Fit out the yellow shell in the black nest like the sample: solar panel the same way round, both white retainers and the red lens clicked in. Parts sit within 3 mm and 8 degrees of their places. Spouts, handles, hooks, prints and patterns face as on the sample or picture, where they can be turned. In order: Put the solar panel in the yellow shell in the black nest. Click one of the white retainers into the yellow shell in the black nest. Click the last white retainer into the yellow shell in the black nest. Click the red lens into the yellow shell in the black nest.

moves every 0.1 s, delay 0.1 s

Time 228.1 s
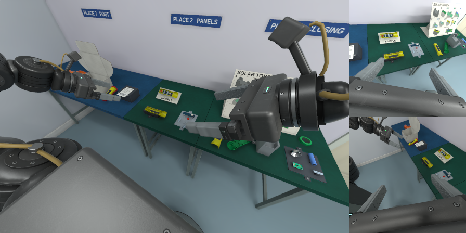C546 R516545295438557553562495578110e620515255 L437573354563560550562502421110e355530269

hold
B500500494
B500500480
R501500500 L501500500 B500500461
B500500447
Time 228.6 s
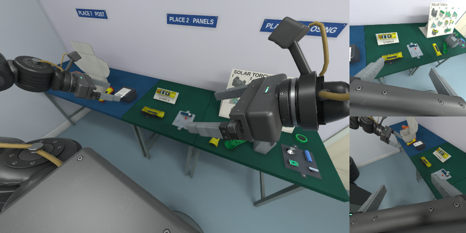C546 R516545295438557553562495578110e620515255 L437573354563559550562501421110e355530269

L503499500 B500500440
R502500499 L502499500 B500500441
B500500448
B500500464
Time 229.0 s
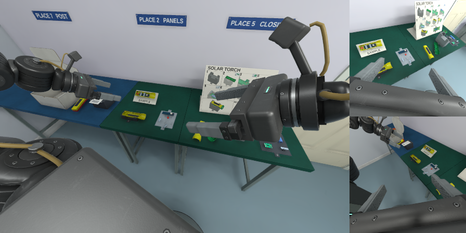C546 R516545295438557553562495578110e620515255 L437573354562560550562502421110e354530269

B500500483
hold
R498500500 L497500499
L498500499
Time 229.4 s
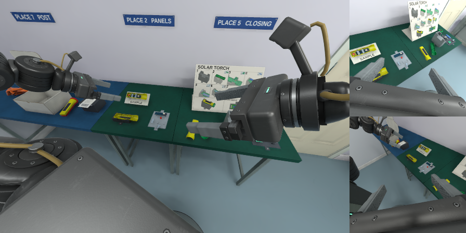C546 R516545295438557553562495578110e620515255 L437573354562560550562502421110e355530269

hold
hold
L501500500
hold
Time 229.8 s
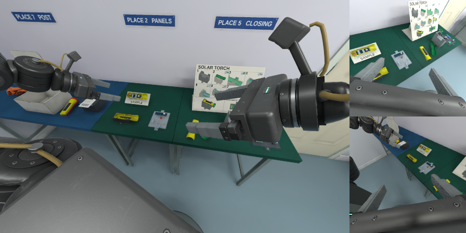C546 R516545295438557553562495578110e620515255 L437573354562560550562502421110e355530269

hold
L501504505498498499460
L503510513496496497460
L505520525492494495460
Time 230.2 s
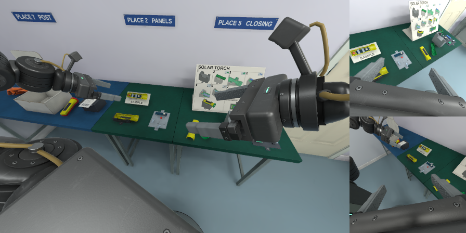C546 R516545295438557553562495578110e620515255 L437574356562560550564499423095e355531272

L508528534488491494460
L511534540486489494460
L514537541486489494460
L518539539486489496471
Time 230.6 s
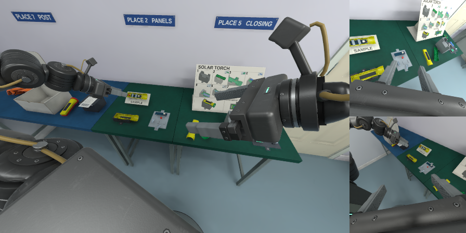C546 R516545295438557553562495578110e620515255 L442587370561563548572480433038e357536290

L521539536486489498500
L525539533486490500500
L527539532486490501500
L530540531487490503500
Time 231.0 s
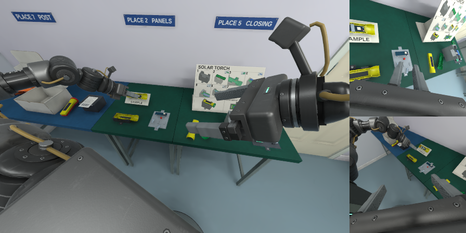C546 R516545295438557553562495578110e620515255 L451602384556571542580468449023e366548313

L531538529489490506500
L534537528490491508500
L536534528491491510500e556533553
L537530528493490513500
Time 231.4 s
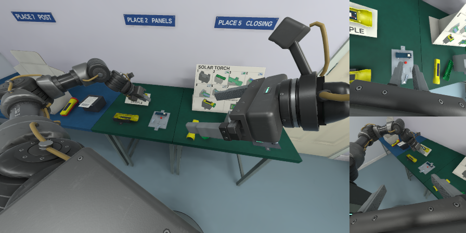C546 R516545295438557553562495578110e620515255 L464617395544582537588469465023e384563334

L537524528496489515500
L536517528500489517500e572506542
L533510528503490517500e571492536
L526512524505492515500e559487526
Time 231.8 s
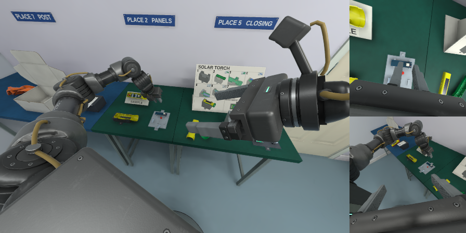C546 R516545295438557553562495578110e620515255 L476625405524589538596484477023e404568347

L519519519505494512500e546491517
L510525512504496508500e527501508
L503524506e514506503
L499519501501499501500
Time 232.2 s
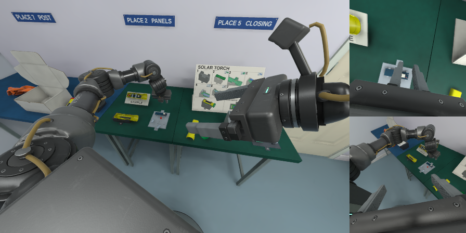C546 R516546295438557553562495578110e619515255 L483633411508589544599500484023e423565355

L499510500
L500503500
hold
hold
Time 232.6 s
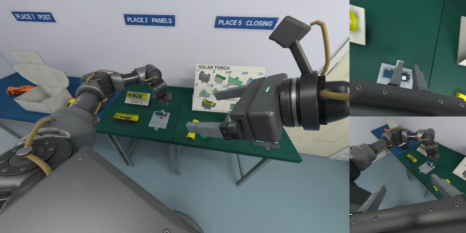C546 R516545295438557553562495578110e620515255 L483637411507589545599500484023e424567355

hold
L499505495
L499510489500501500500
L498517481
L497521478500501500500
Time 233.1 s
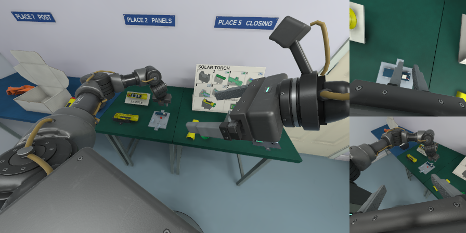C546 R516545295438557553562495578110e620515255 L483638410508589545599500484023e423568354

L498522483500501500500
L499518491
L500514497
L500511499
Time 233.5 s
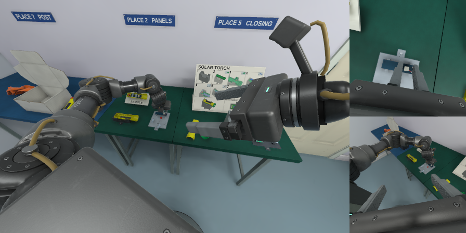C546 R516545295438557553562495578110e620515255 L482647403508589545598500482023e420572352

L500508500
L500505499
hold
hold
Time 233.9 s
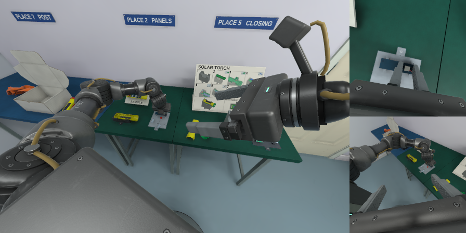C546 R516545295438557553562495578110e620515255 L482650403508589545598500482023e420574352

hold
L500499500500500500476
hold
hold
L500500500
